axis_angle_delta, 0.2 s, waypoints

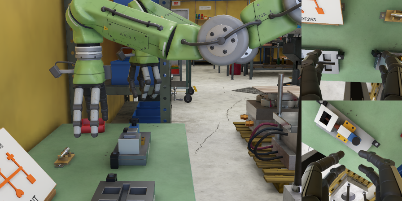R 422 -219 171, 0 0 -100, 58 -82 0, 29, tips 18 -23 146, 18 22 147, -18 23 147, -18 -23 147. L 531 68 151, 0 0 -100, 0 -100 0, 126, tips 18 74 147, 18 -74 147, -18 -74 147, -18 74 147. Base. Camera 369 876 353, 3 -98 -18, -100 -3 -2

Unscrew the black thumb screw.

right position: -0.1 0.0 0.1; rotation: -0.38 -0.92 -0.04 0.1; gripper: 3.0; index: 0.0 0.0 0.0; middle: 0.0 0.0 0.0; ring: 0.0 0.0 0.0
left position: -0.1 0.0 0.1; rotation: -0.39 -0.92 0.02 0.2
base: 2.8 -0.7 0.1
